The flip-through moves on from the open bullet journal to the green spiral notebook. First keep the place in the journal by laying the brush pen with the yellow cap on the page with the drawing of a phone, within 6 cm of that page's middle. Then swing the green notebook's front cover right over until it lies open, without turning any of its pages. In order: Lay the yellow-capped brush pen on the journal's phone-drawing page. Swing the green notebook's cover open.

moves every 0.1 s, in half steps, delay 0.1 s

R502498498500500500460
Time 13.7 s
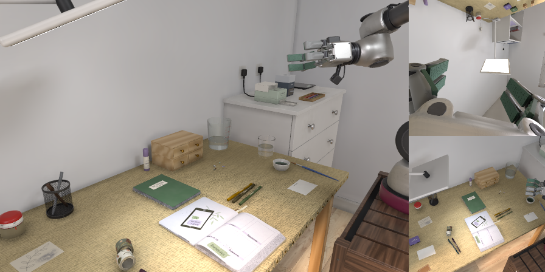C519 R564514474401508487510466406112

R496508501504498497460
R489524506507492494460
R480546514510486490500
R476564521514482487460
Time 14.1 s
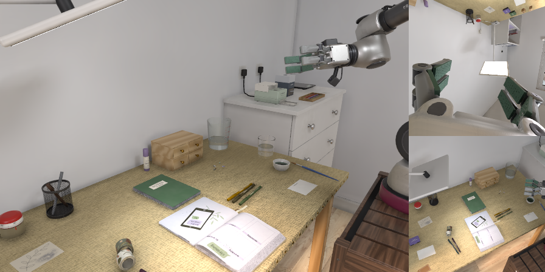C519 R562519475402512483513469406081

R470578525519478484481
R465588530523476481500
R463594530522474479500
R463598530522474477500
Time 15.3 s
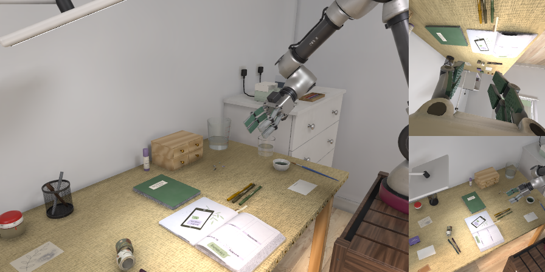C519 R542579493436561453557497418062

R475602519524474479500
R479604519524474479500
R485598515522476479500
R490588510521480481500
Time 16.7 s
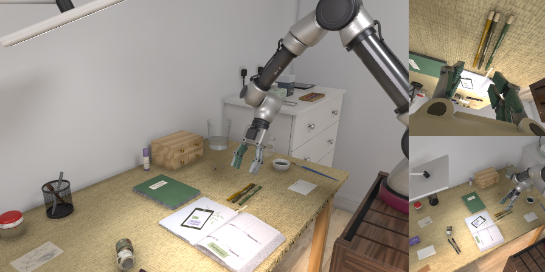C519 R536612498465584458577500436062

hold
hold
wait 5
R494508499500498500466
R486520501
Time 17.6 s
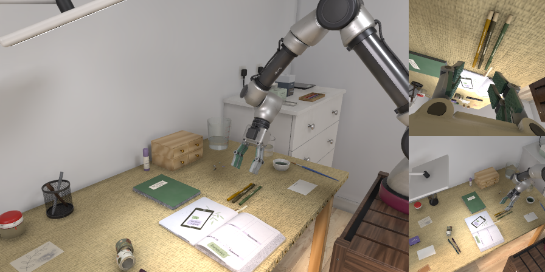C519 R537612498465584458577500436062

R480534504
R479540506
R481546506
R482548504502502500500
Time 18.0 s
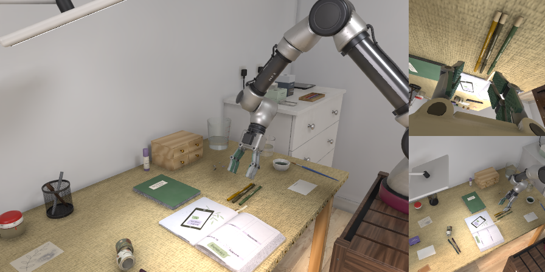C519 R533619499466584457578500437062

R490542502
R494536501
R500526500
R498520500
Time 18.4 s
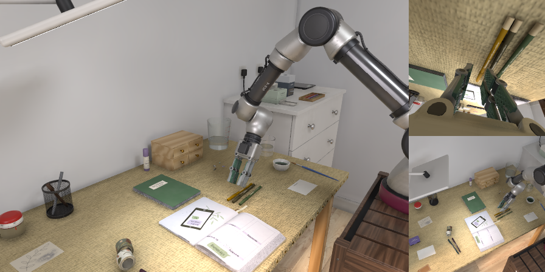C519 R530628499466584458577500437028

R489508508
R479504517
R468502525
R468500523
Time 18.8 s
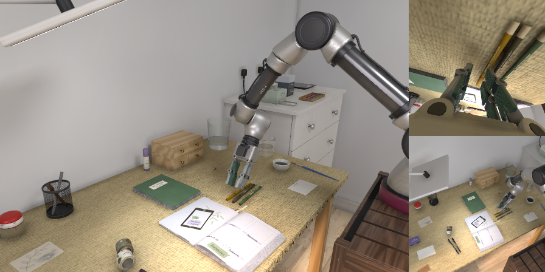C519 R528629502466584458577499437029

R480494514
R498486498
R521484481
R535494470
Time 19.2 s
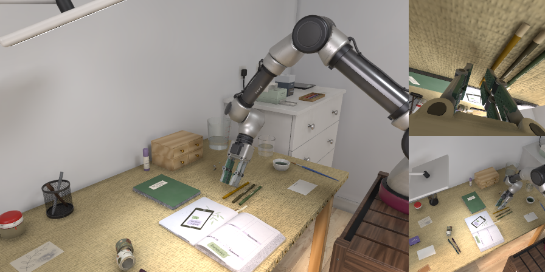C519 R525628504466584458577500437028

R530510475
R514522489
R502518500
R500506500
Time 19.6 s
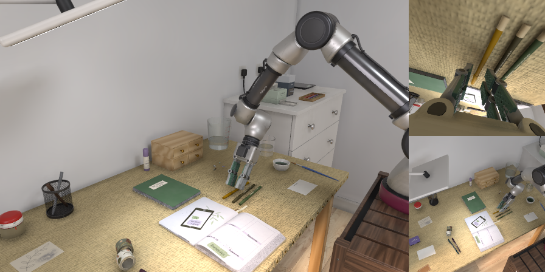C519 R529631500465584458577500437028

hold
R502498498500500500472
hold
hold
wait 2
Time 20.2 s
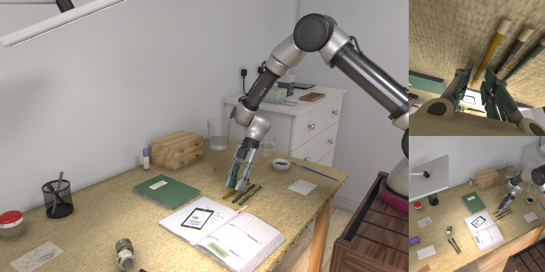C519 R529632500466584458577500437020

hold
hold
hold
R500480498
R496464493
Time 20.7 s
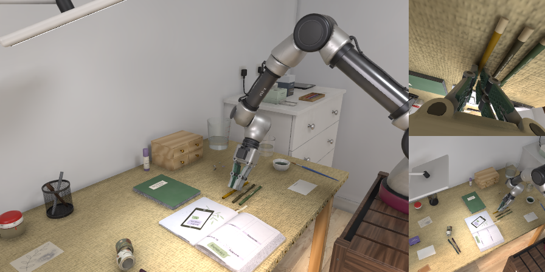C519 R529631500465584458577500437008

R488448480500502500500
R476448464500506500500
R460450443500510500500
R448460425500512500500
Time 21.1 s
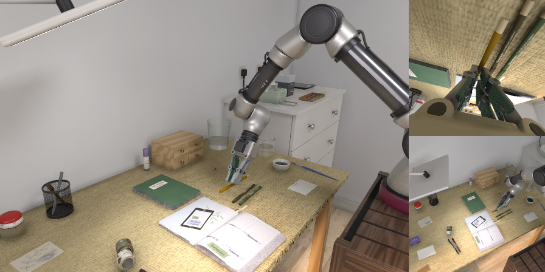C519 R525621494464584459575500434008

R439472414500512502500
R437482415498512502500
R437490415498512502500
R437498413498512500500
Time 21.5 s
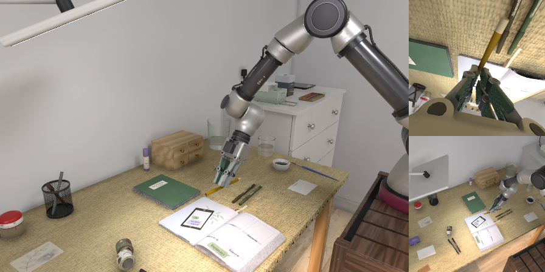C519 R512618477461584462569500428008

R437508413500512500500
R438516417500512500500
R446526425500512502500
R454532436498510502500
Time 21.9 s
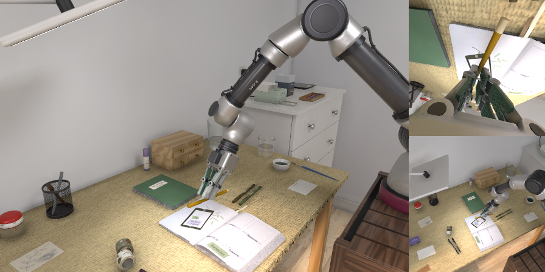C519 R500621461458584466563500422008

R468536454500508502500
R479536470500506502500
R491528486500506502500
R497518496500504500524
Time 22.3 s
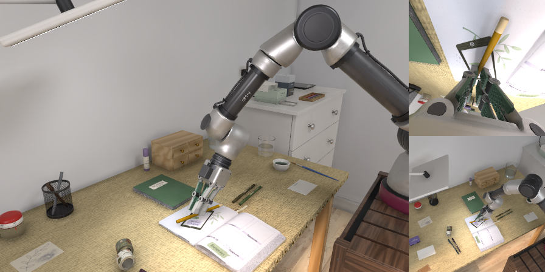C519 R494629453456584468559501419008

R500506502
hold
R502498500
hold
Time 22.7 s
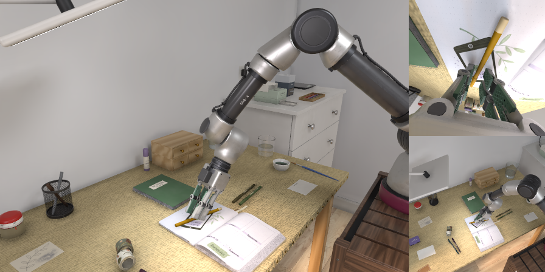C519 R494630454456584469558500419032

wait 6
R502498502
hold
hold
hold
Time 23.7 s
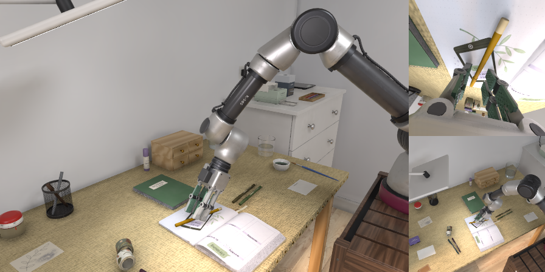C519 R494630454456584469558500419032

R502470500
R502444500500496502500
R503428505509484506500
R504436518521468512500
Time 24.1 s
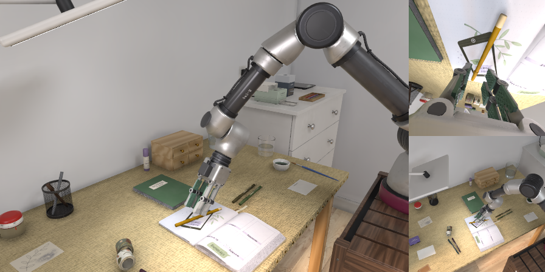C519 R494622454456584468562503421032

R504440538530454516500
R504446560535444519500
R506458578539442521500
R506470587539440521500
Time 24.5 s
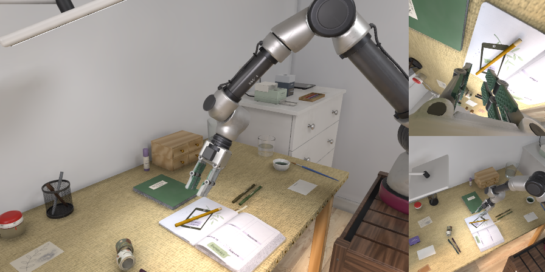C519 R495612465456585472583527451032

R505482591539440521500
R505490593539442521500
R506500591539442521500
R506504591539442522500
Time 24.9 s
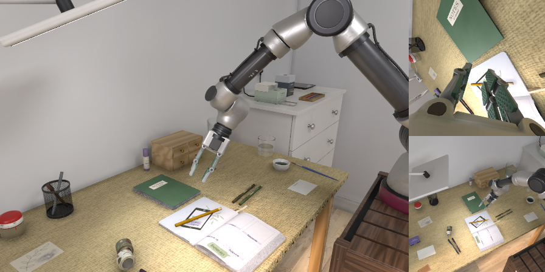C519 R496610484454585475588547497032

R506512591539440522500
R506516589539442521500
R504524577536446517500
R503528563532454516500
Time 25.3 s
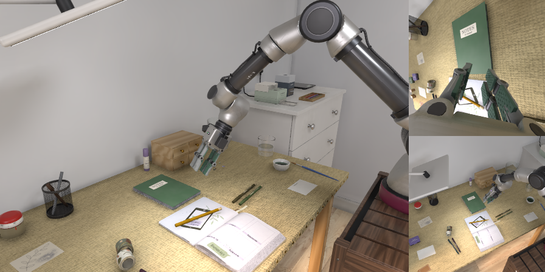C519 R497614501452585478573553543032

R503528542525466513500
R503524524517476511500
R502514508
R500502502504496501500
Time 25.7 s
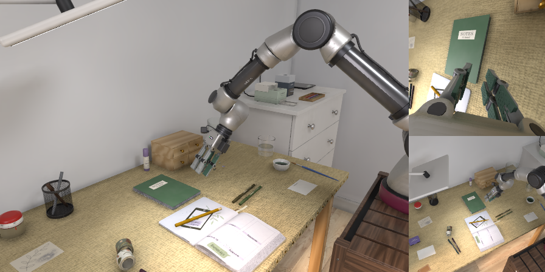C519 R497619507449584478559552562032

R502496498502500500500
R502496498
hold
hold
hold
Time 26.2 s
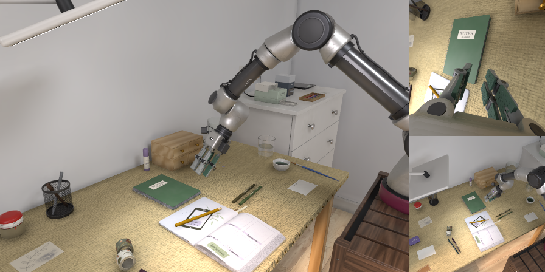C519 R497619507450584479559551562032

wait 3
R491514498
R481532496
R469548490
R464546483
R469534478
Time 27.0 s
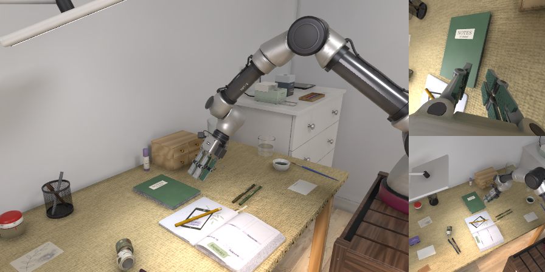C519 R493626506450584479559551563032

R478516480
R487502484
R489498488
R494490491
